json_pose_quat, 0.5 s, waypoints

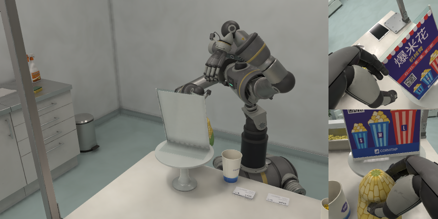R 446 233 232, -35 62 -71, 87 50 0, 35, tips 13 14 105, 18 61 106, 3 62 105, -11 57 103, -23 57 92. L 482 424 542, -3 -23 -97, -79 -59 16, 28, tips 13 -19 104, 17 -60 105, 4 -60 105, -10 -60 102, -23 -62 92. Camera 919 1627 930, -18 -91 -38, -98 20 -4
{"right": {"position": [0.446, 0.233, 0.232], "rotation": [0.332, -0.463, -0.799, -0.193], "gripper": 0.035, "thumb": [0.013, 0.014, 0.105], "index": [0.018, 0.061, 0.106], "middle": [0.003, 0.062, 0.105], "ring": [-0.011, 0.057, 0.103], "little": [-0.023, 0.057, 0.092]}, "left": {"position": [0.482, 0.424, 0.542], "rotation": [0.109, 0.892, -0.437, 0.038], "gripper": 0.028, "thumb": [0.013, -0.019, 0.104], "index": [0.017, -0.060, 0.105], "middle": [0.004, -0.060, 0.105], "ring": [-0.010, -0.060, 0.102], "little": [-0.023, -0.062, 0.092]}}

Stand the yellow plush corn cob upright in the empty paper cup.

{"right": {"position": [0.371, 0.308, 0.278], "rotation": [0.332, -0.465, -0.798, -0.194], "gripper": 0.021, "thumb": [0.013, 0.018, 0.104], "index": [0.018, 0.060, 0.106], "middle": [0.003, 0.061, 0.104], "ring": [-0.011, 0.055, 0.103], "little": [-0.023, 0.059, 0.092]}, "left": {"position": [0.482, 0.425, 0.542], "rotation": [0.114, 0.891, -0.438, 0.035], "thumb": [0.013, -0.020, 0.104], "index": [0.018, -0.060, 0.105], "ring": [-0.010, -0.059, 0.102], "little": [-0.023, -0.062, 0.091]}}
